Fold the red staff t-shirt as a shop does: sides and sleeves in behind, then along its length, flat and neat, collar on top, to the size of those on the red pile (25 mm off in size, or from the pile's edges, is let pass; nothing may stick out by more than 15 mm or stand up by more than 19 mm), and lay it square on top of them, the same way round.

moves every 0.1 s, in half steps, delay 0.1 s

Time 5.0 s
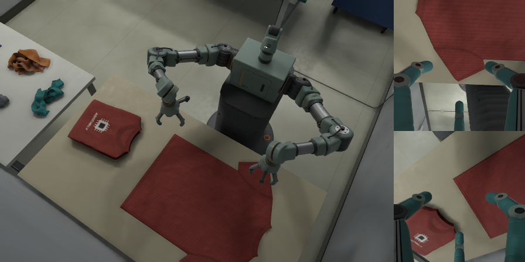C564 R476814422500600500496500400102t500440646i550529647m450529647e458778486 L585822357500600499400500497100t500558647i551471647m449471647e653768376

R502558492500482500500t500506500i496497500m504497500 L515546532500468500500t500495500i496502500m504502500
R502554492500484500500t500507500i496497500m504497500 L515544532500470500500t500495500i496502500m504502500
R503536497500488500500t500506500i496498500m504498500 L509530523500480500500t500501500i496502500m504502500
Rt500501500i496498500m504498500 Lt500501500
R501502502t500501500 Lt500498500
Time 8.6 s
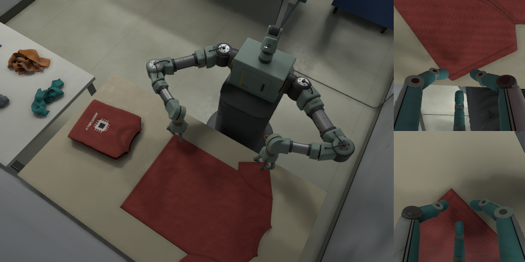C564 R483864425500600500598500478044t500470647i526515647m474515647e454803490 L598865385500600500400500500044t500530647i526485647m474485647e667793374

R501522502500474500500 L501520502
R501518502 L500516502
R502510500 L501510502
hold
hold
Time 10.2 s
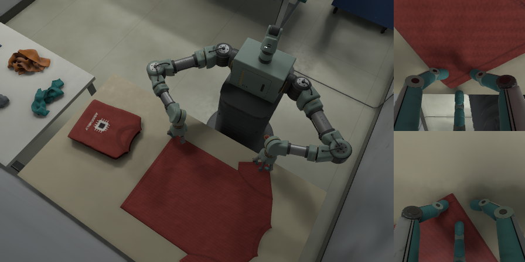C564 R483873425500600500600500496044t500470647i526515647m474515647e454806489 L599873386500600500400500503044t500530647i526485647m474485647e666797374

R501506502 L500504502
hold
Lt500501500
Rm499501500
Rt500499500
Rm498501501
Rm499500501 Lm501500500
R502504500t500505499i493496498m506497499 L500502500t500495499i493504498m507504498
R502504499t500512496i485491494m514492495 Lt500489496i486508494m515508494
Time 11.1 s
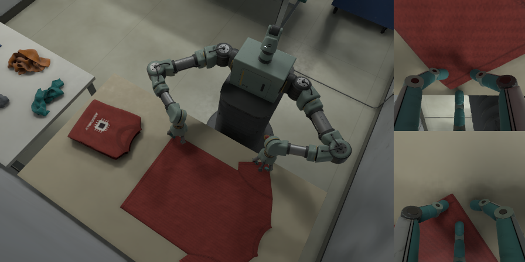C564 R483873425500600499600500495044t500470646i526515647m474515646e455807489 L599873386500600500400500503044t500530646i526485646m474485647e666798373

Rt500520492i476486487m523486488 L498502500t500480492i476514488m524514488
R504502499t500523490i474485484m527484484 L498502500t500477490i473515484m526515484
R504500499t500516493i482490489m519489488 L496500499i481511489m519511489
R505498497t500508498i488495495m513494494 L496500499t500492498i488505495m512506495
R503500497t500503500i490498497m511497496 L497500497t500495499i491504497m509504497
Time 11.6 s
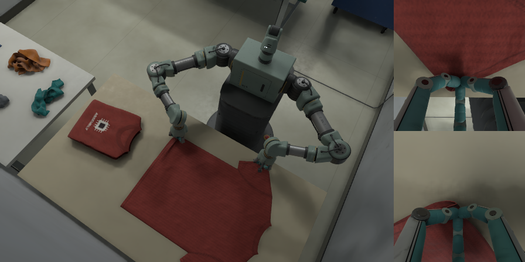C564 R484874424500600500600500496000t500492638i507501638m491502639e455807488 L598874385500600500400500503001t500510640i508498638m493498638e665798373

R503502497t500503500i490498497m511497496 L497502497t500494499i490504497m510504497
R503502497t500504500i491498498m510497497 L499504498t500493499i491503498m509503498
R502502499t500504501i493499500m509498499 L498504500t500494499i493502499m507502499
R502502499t500501502i496501501m506500500 L499502498t500497500i496500500m504500500
R505504497t500497503i501504503m501503502 L497504497t500502501i501498502m499498502
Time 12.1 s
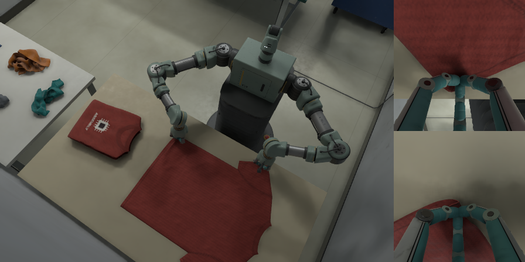C564 R484874423500600500600500496000t500493641i507501642m491502642e455807487 L597874385500600500400500504000t500508643i508497642m493497642e665798373

Rt500493505i504505504m496505504 L497504495t500507504i504496504m495496504
R505504497t500494504 L497504497t500506504i505496504
R503506497t500499502i498501500m501501501 L499504498t500500501i498501500m503501499
R503506497t500505498i491497495m508497496 L499504498t500492497i490506494m512506493
R503504497t500512493i482491488m517492489 L497504497500500500500t500485491i480512485m521512484
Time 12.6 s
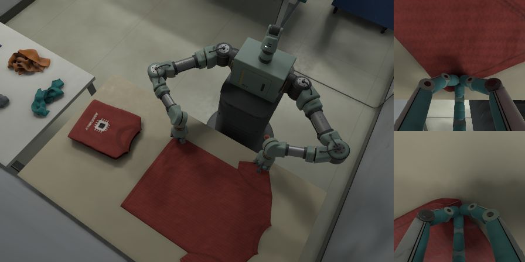C564 R485874423500600500600500495003t500492644i509504645m491504644e455807486 L597874384500600500400500504002t500509644i508495644m492495644e664798373

R505504497t500517490i477488482m522488483 Lt500482489i477514481m525514480
Rt500517489i477487481m522488482 L499502498
R504502499m522487482 L499502498t500483489
hold
hold
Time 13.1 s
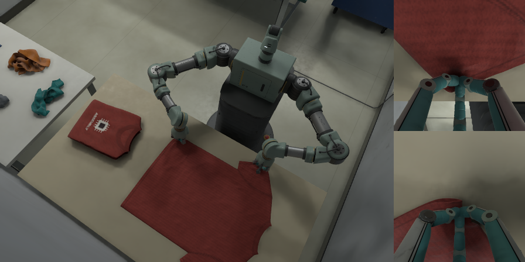C564 R485874422500600500600500496000t500495643i505503643m495503643e456807485 L596874383500600500400500504000t500506643i507496643m493497643e663798373

R502504500
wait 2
R501496502 L501496502
R501488502 L503486503
R503482505 L503478505
R503476505 L503472505i477513482
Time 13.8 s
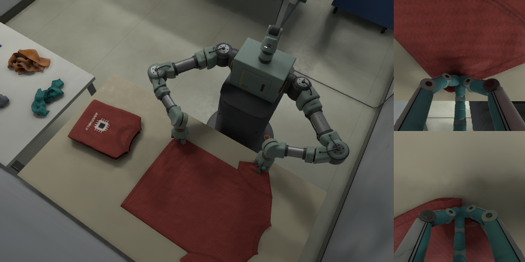C564 R485873421500600500600500496000t500494643i506503643m495503643e456807485 L596873383500600500400500504000t500506643i507497643m493498643e663798373

R502476507498500500500 L502472507
R503476505 L503472505t500483489
R503476505 L503474505
R503478505 L503474505t500504504i504498505m497498504
R501484504 Lt500502504i503499505m499498504
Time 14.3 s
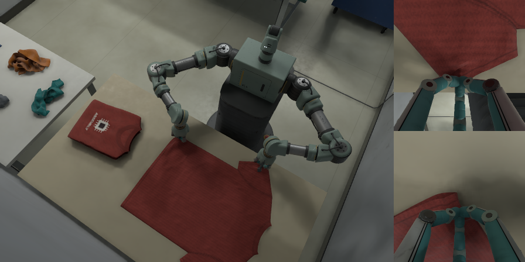C564 R486868422500600499600500496000t500494643i506503643m495503643e455804486 L596867384500600500400500504000t500507644i506497643m493497644e665794373

Lt500501503i501499504m501499503
Lt500496501i497502501m504501501
Lt500494500i495503500m505503500
Lt500497499i496502498m504502498
L500498500500502500500t500505499i503498499m497498499
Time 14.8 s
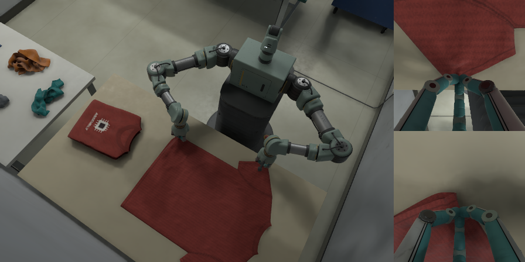C564 R486867422500600499600500496000t500494643i506503643m495503643e455804486 L596866384500600500400500504000t500507648i507496648m493496649e665794373

L499498498500504500500t500519500i519489500m481489500
L498498493t500535500i532482499m469482499
L496498493500506500500t500535499i530483499m471483499
L498500493i520489498m480488498
L498500493500506500500m490494499
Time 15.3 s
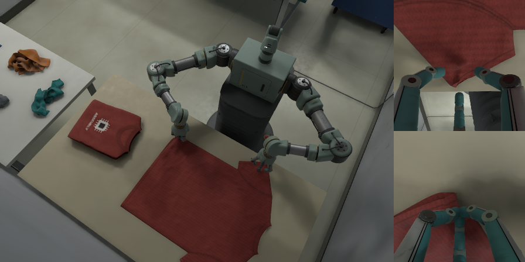C564 R486867422500600499600500496000t500494643i506503643m495503643e455804486 L596866383500600500400500507066t500542648i535479647m465480647e664794373

L498502493500506500500i504498500
L498502493500506500500
L498502493500506500500
L498504493
L496504493500504500500
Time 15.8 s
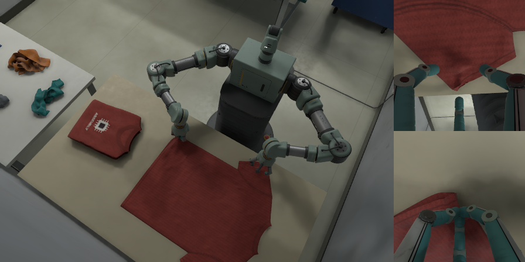C564 R486867422500600499600500496000t500494643i506503643m495503643e455804486 L595867381500600500401500511079t500548647i542476647m459476647e664794373

L496506493498506500500
L496508493498506500500
L498510493500506500500
L498510493500506500500
L498510493
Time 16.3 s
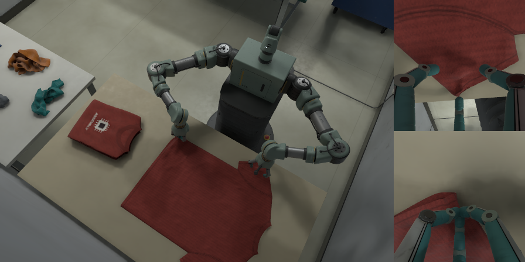C564 R486867422500600499600500496000t500494643i506503643m495503643e455804486 L594869379500600500401500515079t500548647i542476647m459476647e662795372

L497508495500504500500
hold
hold
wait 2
L501500502
L501506502
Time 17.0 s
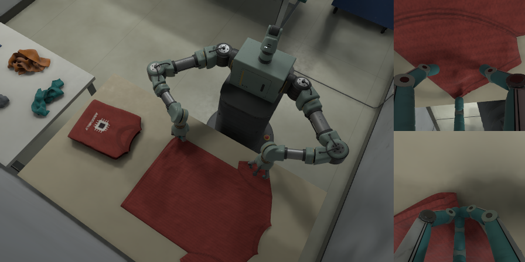C564 R486867423500600499600500496000t500494643i506503643m495503643e455804486 L593871378500600500401500517079t500548647i542476647m459476647e662795372

L501510502
L502512500
L502510500
L502508500
L501506502
